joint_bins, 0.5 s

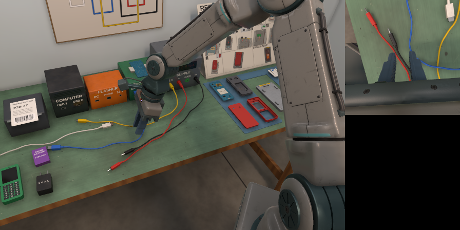R joints 62 46 39 109 -18 29 -58, 522 -215 83, 24 22 -95, 64 -77 -1, 22. Torso joints 545. Base. Camera 217 328 718, 25 -69 -68, -92 -39 5

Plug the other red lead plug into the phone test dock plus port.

106 138 137 132 110 134 104 51 128 128 128 128
